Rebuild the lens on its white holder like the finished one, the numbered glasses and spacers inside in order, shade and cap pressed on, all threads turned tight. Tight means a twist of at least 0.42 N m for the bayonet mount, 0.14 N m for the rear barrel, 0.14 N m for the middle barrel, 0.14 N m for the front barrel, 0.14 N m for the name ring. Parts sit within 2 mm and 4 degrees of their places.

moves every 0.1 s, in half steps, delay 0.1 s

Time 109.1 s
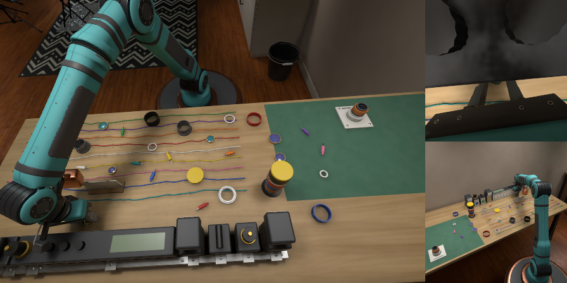C558 R391668281500600500401500484038

hold
hold
hold
R501498502500500500496
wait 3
R504486503
R504476503
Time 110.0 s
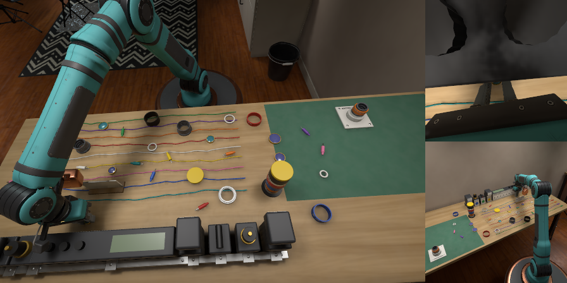C558 R391668281501600500401501484023

R504462503
R501456502
R501460502
R501468502
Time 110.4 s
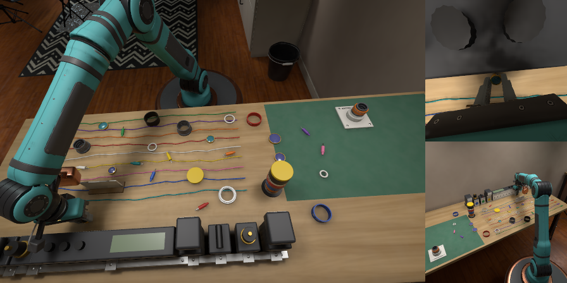C558 R391663281501600500401501484023

R501480502
hold
hold
hold
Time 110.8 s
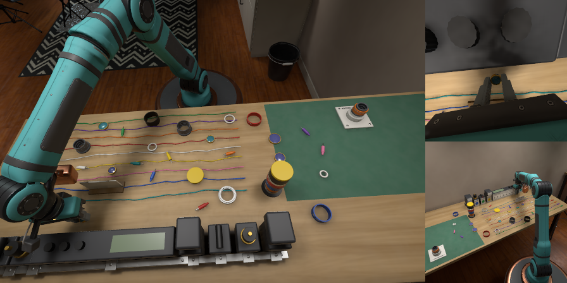C558 R391661281501600500401501484023

hold
R504482503
R510468506
R527456513499494503500
R549452519499486503500
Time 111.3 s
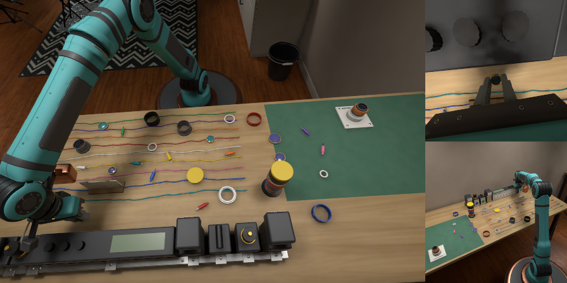C558 R391658281501600500401501484023

R581460532500474500500
R608470544500464500500
R629480553500458500500
R640486558500454500500
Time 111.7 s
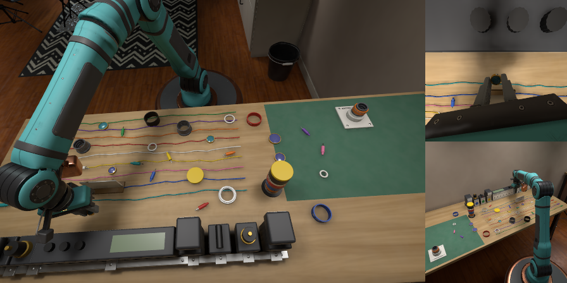C558 R403653285500600500404500471023

R646490560500452500500
R646490560500452500500
R647490562500452500500
R647490562502452499500
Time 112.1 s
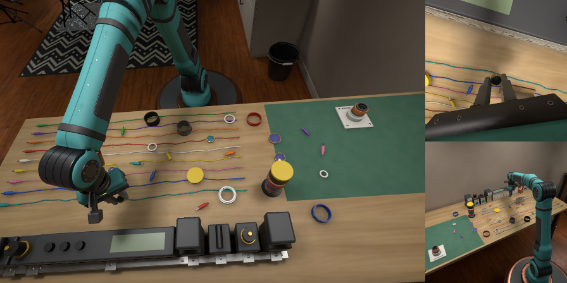C558 R424652294499600500414499449023

R649490561501452497500
R648492559501452497500
R646492560499452498500
R647492562500452500500
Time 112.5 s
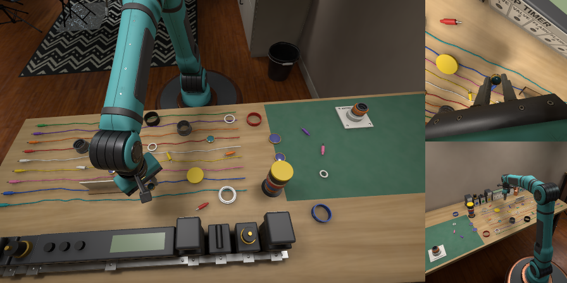C558 R447651302500600500430500429023

R647490562500452500500
R647492562500452500500
R646492560501452497500
R646492560501452497500
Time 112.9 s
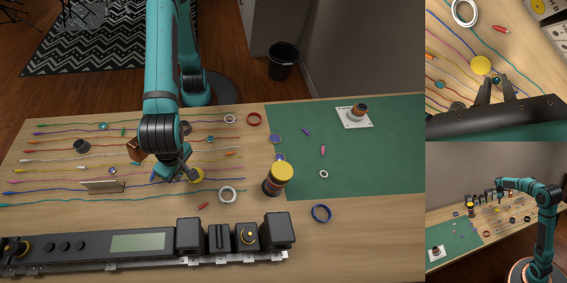C558 R472650312499600500453499412023

R646492560501452497500
R646490560499452498500
R646492560500452500500
R644490561500452500500
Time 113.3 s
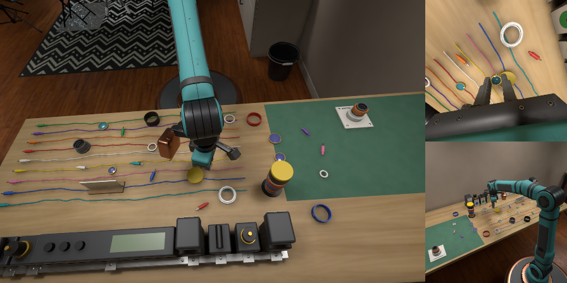C558 R492649320499600500473500404023

R644490561502452499500
R646490560501452497500
R646492560501452497500
R646492560501452497500
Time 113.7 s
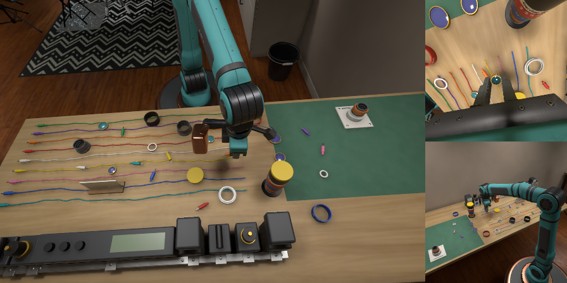C558 R514648328499600500499500400023

R644492561501452497500
R644492561499452498500
R646492560499452498500
R646492560500450500500
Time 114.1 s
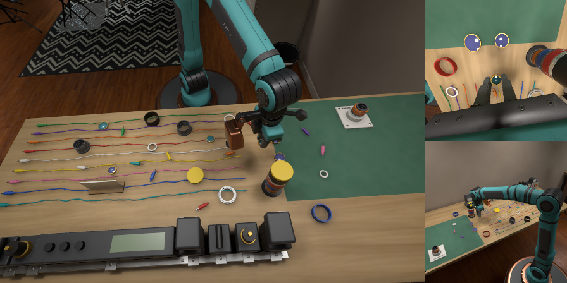C558 R536647337499600500524500403023

R646492560502452499500
R646492560502452499500
R646492560501452497500
R646492560501452497500
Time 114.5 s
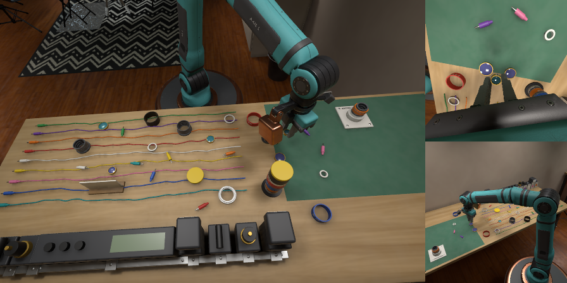C558 R558646345499600500548500412023

R646492560501452497500
R646494560501452497500
R646492560499452498500
R646494560500452500500
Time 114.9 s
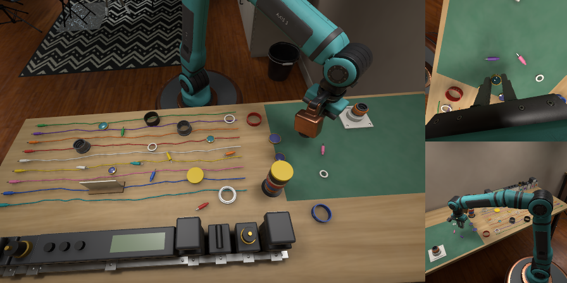C558 R581646354500600500568500427023

R646492560500452500500
R646492560502452499500
R646492560501452497500
R643494559501452497500
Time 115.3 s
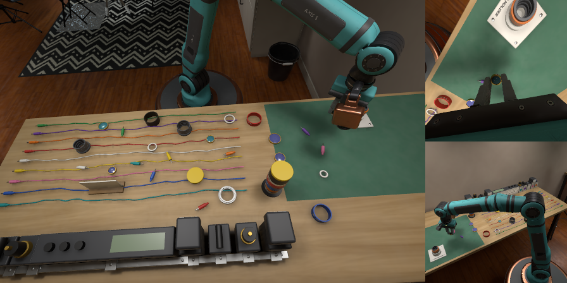C558 R603645363499600500585501447023

R638494558501454497500
R629498553502458499500
R609508546502464499500
R585520536500472500500
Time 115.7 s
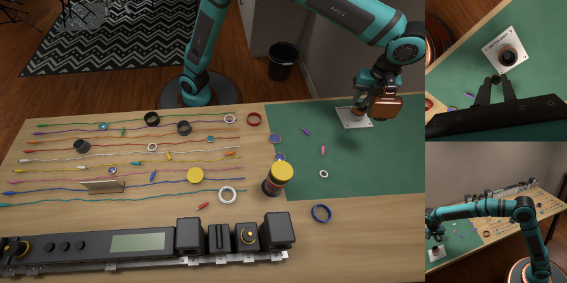C558 R624645371499600500595501468023

R554526525
R531526515499492498500
hold
hold
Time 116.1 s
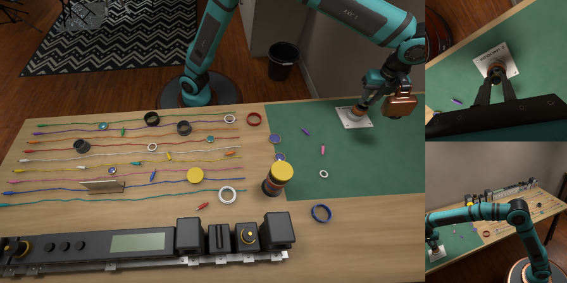C558 R633649374499600500597501478023

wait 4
R496498502
hold
R494498501
hold
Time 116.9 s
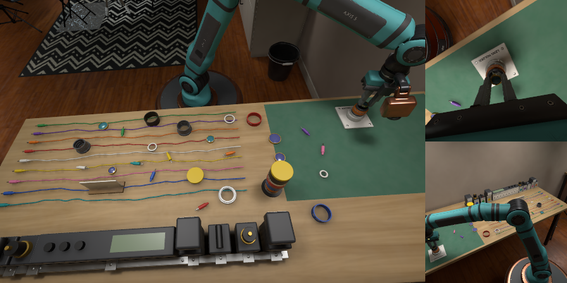C558 R633650374500600500598500478023

hold
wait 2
R499502503
R499508503
R499510503
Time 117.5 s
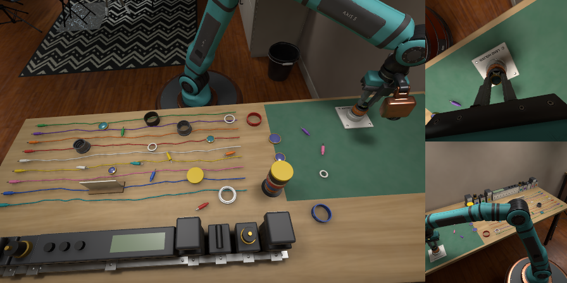C558 R633650374500600500598500478023

R499510503
hold
hold
hold
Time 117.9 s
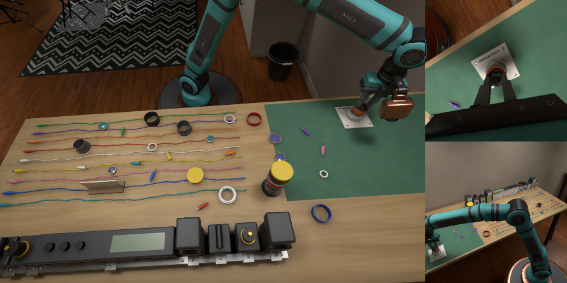C558 R633652374500600500598500478023

hold
R498498501500500500510
R498498501500500500509
hold
hold
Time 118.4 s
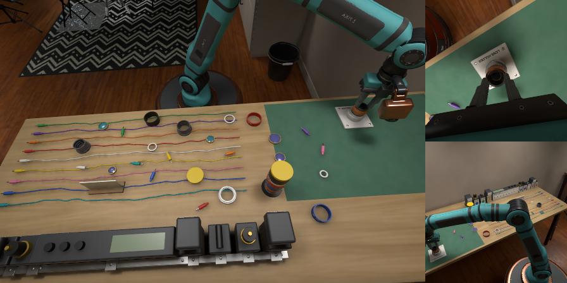C558 R633652374500600500598500478032

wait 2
R496484500500500500509
R492474493
R481466481500498500500
R468468462500496500500
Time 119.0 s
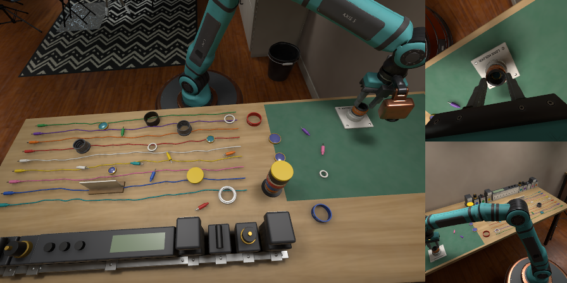C558 R633651374500600500598500478041

R450482436500490500500
R433498413499486498500
R420510398500482500500
R411518389500482500500
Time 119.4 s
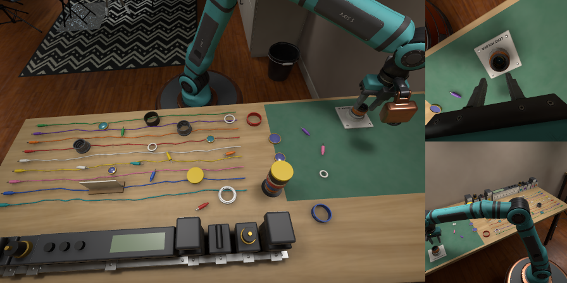C558 R627648366500600500598500482041

R409520386500480500500
R408522384500480500500
R408522384500480500500
R408522384498480501500
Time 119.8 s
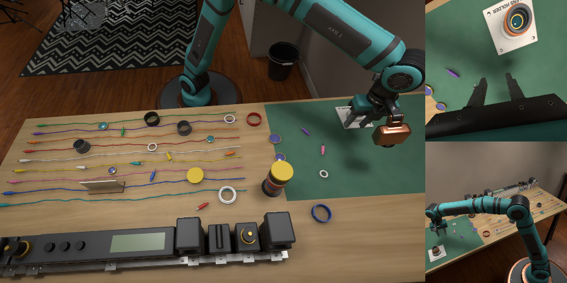C558 R613651349500600501600500492041

R408522384497480499500
R409520386497480499500
R412522391497482499500
R418524399498482501500
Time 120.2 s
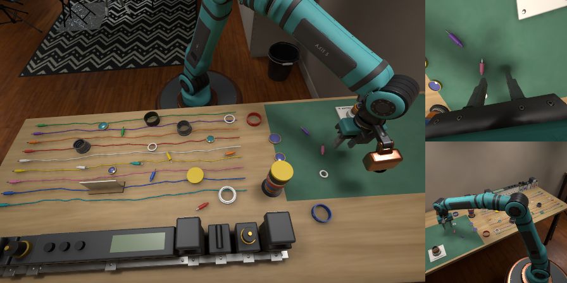C558 R600655332500600500600500502041

R432532416500486500500
R447536435500488500500
R467534459
R480530479
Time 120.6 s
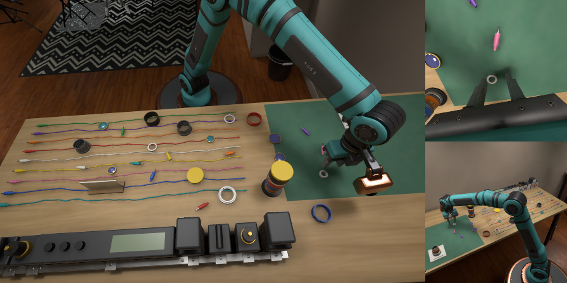C558 R588660318500600501599500511041

R491518491
hold
hold
R498498501
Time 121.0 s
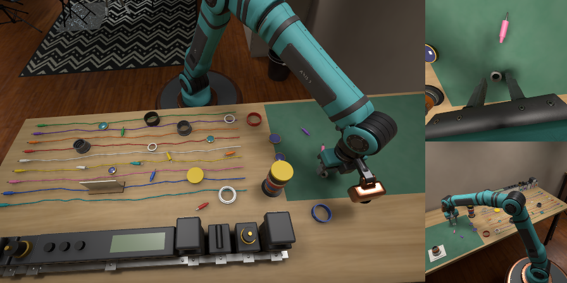C558 R586664315500600500599500512041

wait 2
R498502501
R498508501
R497516499
R497520499
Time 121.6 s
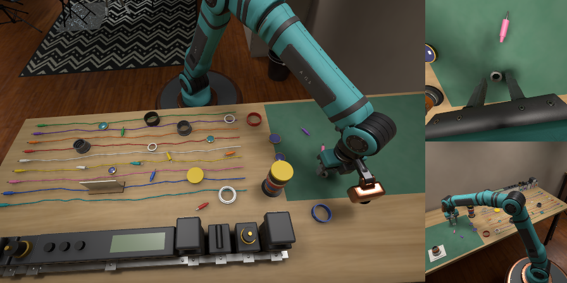C558 R586664315500600500599500512041

R498518501
R498514501
hold
hold
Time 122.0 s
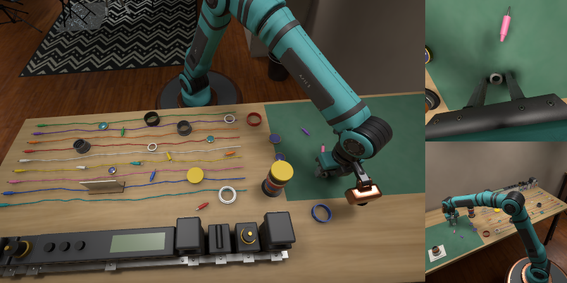C558 R586668314500600500599500512041

hold
hold
R499496503500500500481
hold
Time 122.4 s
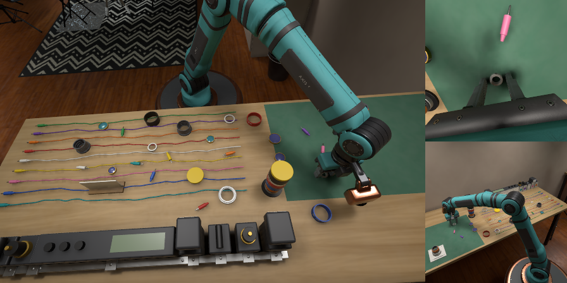C558 R586668314500600500599500512041

hold
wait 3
R499484503
R502468508
R513452520500492500500
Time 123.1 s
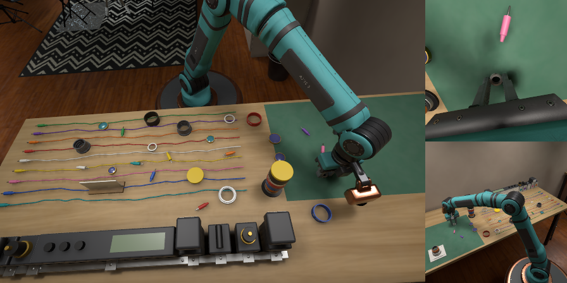C558 R586668314500600500599500512026

R526442540500484500500
R548444565500470500500
R566450589500460500500
R579458605500454500500
